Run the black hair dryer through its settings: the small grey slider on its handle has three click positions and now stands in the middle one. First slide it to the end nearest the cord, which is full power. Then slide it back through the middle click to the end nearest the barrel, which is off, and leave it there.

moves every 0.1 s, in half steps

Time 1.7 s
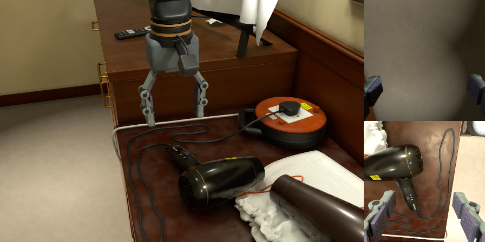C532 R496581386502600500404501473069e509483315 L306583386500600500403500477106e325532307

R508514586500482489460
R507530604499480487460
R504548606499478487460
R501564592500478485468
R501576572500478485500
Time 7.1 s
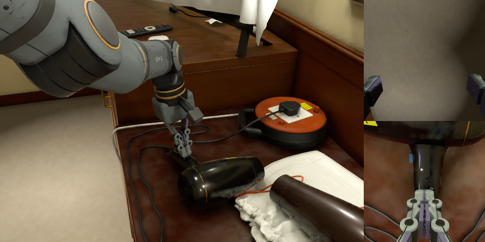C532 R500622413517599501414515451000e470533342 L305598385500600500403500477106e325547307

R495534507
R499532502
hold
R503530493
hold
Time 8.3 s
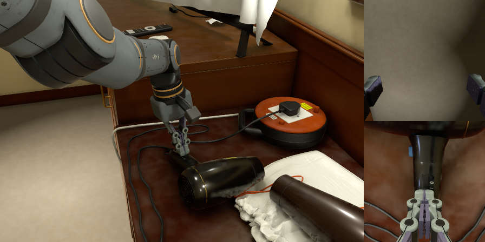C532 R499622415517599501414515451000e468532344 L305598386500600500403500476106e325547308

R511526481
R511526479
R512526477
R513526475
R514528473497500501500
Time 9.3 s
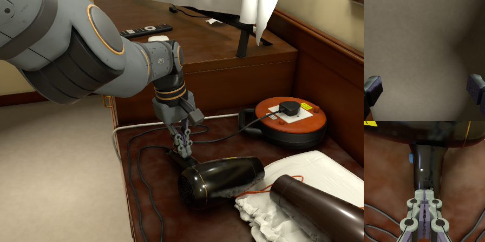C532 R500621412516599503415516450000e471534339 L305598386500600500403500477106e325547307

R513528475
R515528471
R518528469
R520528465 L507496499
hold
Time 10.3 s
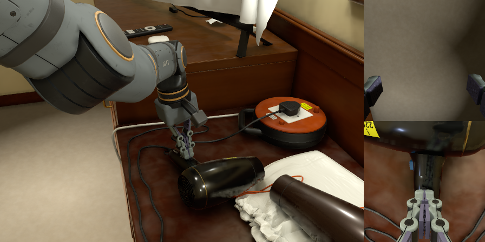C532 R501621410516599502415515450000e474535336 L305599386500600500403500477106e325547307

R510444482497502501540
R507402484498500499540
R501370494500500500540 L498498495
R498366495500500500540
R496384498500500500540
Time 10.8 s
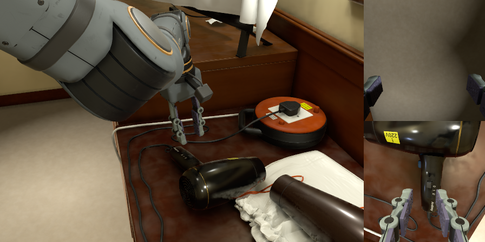C532 R503604409516599502414515451039e484532328 L306598386500600500403500476106e325547307

R499412497497500501540
R498444499497500501540
R499470497497500501539
hold
hold
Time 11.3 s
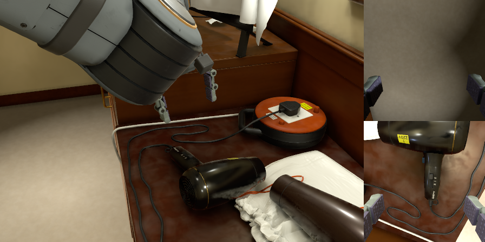C532 R503593409516599501414514450105e489527327 L306598386500600500403500476106e325547307

hold
hold
hold
hold
hold
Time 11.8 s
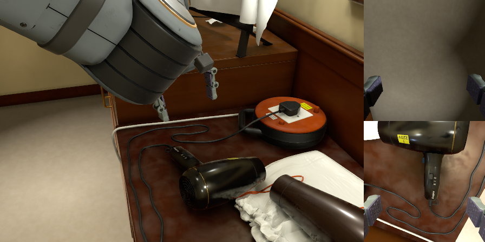C532 R503593409516599500414514450106e489527328 L306598386500600500403500476106e325547307

hold
hold
hold
hold
hold
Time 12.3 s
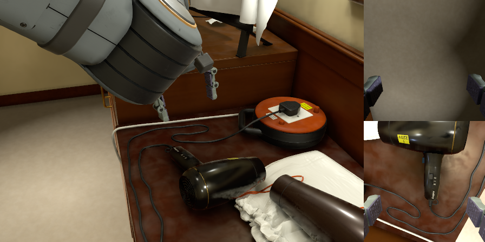C532 R503593409516599500414514450106e489527328 L306598386500600500403500477106e325547307

done
